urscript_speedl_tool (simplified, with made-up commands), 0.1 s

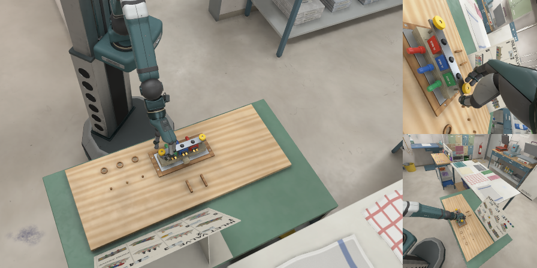R -45 1164 663, -23 94 -26, 68 -4 -73, 37, tips 15 21 124, 24 73 125, 6 73 125. Base. Camera 1264, 7 84 54, 100 -8 0

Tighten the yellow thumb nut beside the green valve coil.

speedl(in_tool([0.005, 0.003, 0.002, 0.00, 0.00, 0.00]), a=5)
rq_move(203)
set_thumb([0.010, 0.130, -0.030])
set_index([-0.010, -0.061, -0.020])
set_middle([0.000, -0.052, -0.020])
set_base([0.000, 0.000, 0.00])
